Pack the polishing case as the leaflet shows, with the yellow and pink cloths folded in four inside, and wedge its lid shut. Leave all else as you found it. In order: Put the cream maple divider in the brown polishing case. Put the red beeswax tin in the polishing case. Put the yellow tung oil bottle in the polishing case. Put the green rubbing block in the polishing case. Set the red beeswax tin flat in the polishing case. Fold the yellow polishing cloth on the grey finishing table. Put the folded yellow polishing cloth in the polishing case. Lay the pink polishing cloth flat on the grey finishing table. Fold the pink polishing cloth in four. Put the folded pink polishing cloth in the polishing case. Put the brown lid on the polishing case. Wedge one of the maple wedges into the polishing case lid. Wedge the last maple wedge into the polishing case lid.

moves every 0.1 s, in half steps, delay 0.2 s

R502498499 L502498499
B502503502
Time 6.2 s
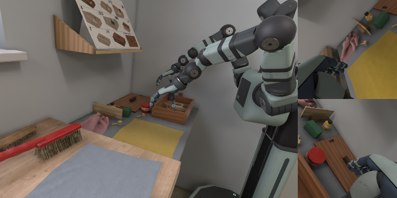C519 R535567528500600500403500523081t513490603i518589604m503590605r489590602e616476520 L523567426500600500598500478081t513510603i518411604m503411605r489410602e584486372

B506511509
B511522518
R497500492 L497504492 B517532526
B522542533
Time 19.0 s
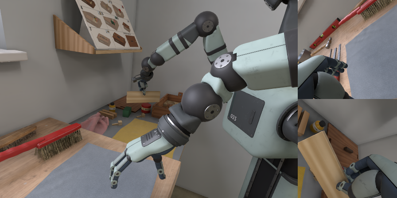C519 R502567476525597508469500595000t513534604i520546605m506545605r492536547e553480427 L502567322501600500599499513081t513510603i518411604m503411605r489410602e578486292

hold
R503498500500504500500
hold
hold
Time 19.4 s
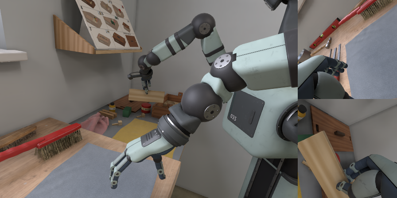C519 R505566477526596504488499599000t513534604i520546605m506545605r492536547e551481426 L502567322501600500599499513081t513510603i518411604m503411605r489410602e578486292

R501498502 B500499496
B501497485
B503495471
B504493456
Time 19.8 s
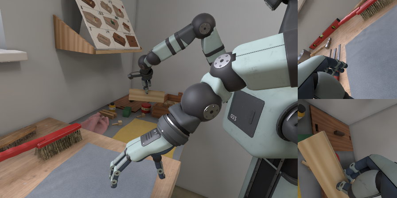C519 R506566479526597503490499599000t513534604i520546605m506545605r492536547e552481428 L501567324500600500599499511081t513510603i518411604m503411605r489410602e576486293

B504490444
Rt505538475 B505488434
B505487429
B505487427
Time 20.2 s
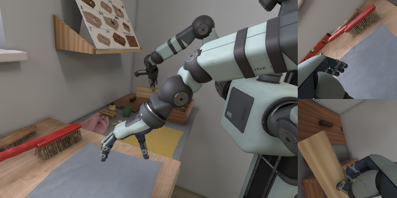C519 R519566499526596499505499600000t513534604i520546605m506545605r492536547e556481442 L490568347501600500600499496081t513510603i518411604m503411605r489410602e559486305

B505487427
B505488430
B505489437
B504491447
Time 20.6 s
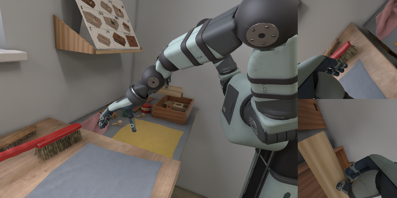C519 R543566524525597493526500596000t513534604i520545605m506545605r492536547e567481459 L482567381501600500597499474081t513510603i518411604m503411605r489410602e540486324

B503493460
B502495473
B501498488
hold
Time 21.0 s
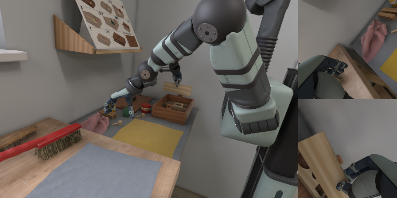C519 R559566535524597490538500592000t513534604i520545605m506545605r492536547e575481468 L480567402500600499593499462081t513510603i518411604m503411605r489410602e531486338

L500500496
hold
hold
hold
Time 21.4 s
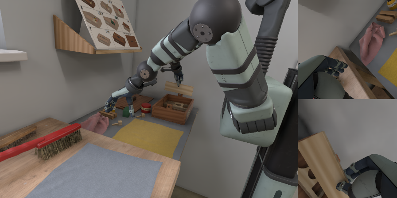C519 R559566535524597490539500592000t513534604i520545605m506545605r492536547e575481468 L480567402500600500592499462081t513510603i518411604m503411605r489410602e531486338

hold
hold
hold
R505520498
R507542499499502502500
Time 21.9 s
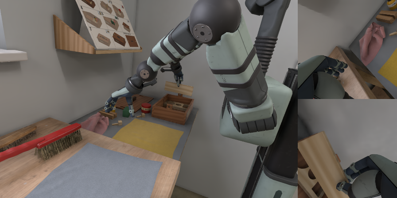C519 R559566535524597490539500592000t513534604i520545605m506545605r492536547e575481468 L480567402500600500592499462081t513510603i518411604m503411605r489410602e531486338

R507550499
R504542500
R503524499
hold
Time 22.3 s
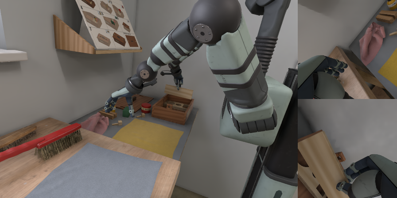C519 R560574535524597489540500592000t513534604i520545605m506545605r492536547e572484472 L480567402500600500592499462081t513510603i518411604m503411605r489410602e531486338

hold
hold
hold
hold
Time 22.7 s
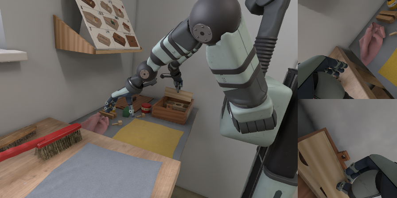C519 R560576535523597490540500592000t513534604i520545605m506545605r492536547e572484473 L480567402500600500592499462081t513510603i518411604m503411605r489410602e531486338

R504500502
R503500504
hold
hold
R501500498504498497500
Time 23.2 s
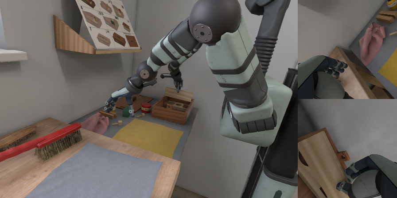C519 R560577535524597490540500592000t513534604i520545605m506545605r492536547e572484473 L480567402500600500592499462081t513510603i518411604m503411605r489410602e531486338

R502502496507498494500
R503502495508498493500
R501502494506498492500
R501504494506498492500
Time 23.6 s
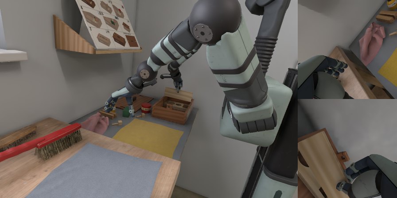C519 R560577535526596493539496592000t513534604i520545605m506545605r492536547e570486471 L480567402500600500592499462081t513510603i518411604m503411605r489410602e531486338

R503504495508498493500
R503502495508498493500
R503502495508498493500
hold
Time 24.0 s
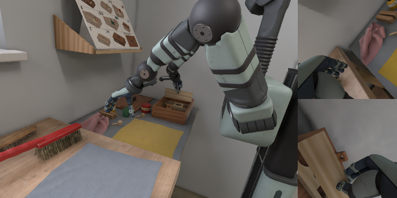C519 R560578535531595497537490592000t513534604i520545605m506545605r492536547e567488469 L480567402500600500592499462081t513510603i518411604m503411605r489410602e531486338

R503500499
hold
hold
R504500500
R508502502
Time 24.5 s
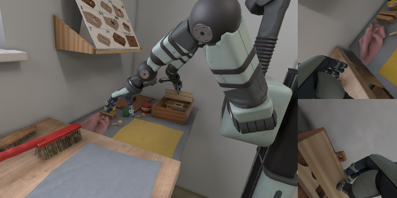C519 R561578534534594501536486592000t513534604i520545605m506545605r492536547e565489467 L480567402500600500592499462081t513510603i518411604m503411605r489410602e531486338

R510502502
R508502502t505537476i494477487m498479486
R506502501497500501500
hold
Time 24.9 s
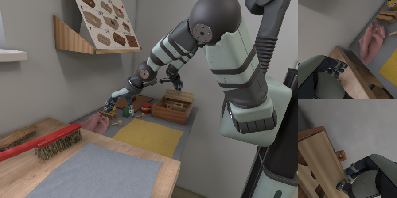C519 R562579534535594501536486592000t513533604i520545605m506545605r492536547e565489467 L480567402500600500592499462081t513510603i518411604m503411605r489410602e531486338

R503498499500500500500
hold
hold
R501500503498500504500
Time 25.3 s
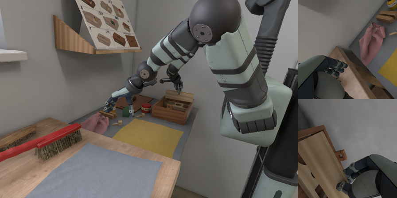C519 R562579534534594500536487592000t513533604i521545605m505545605r492536547e566489468 L480567402500600500592499462081t513510603i518411604m503411605r489410602e531486338

R501502507497500505500
R499502511495500506500
R498502508495500506500
R500500504
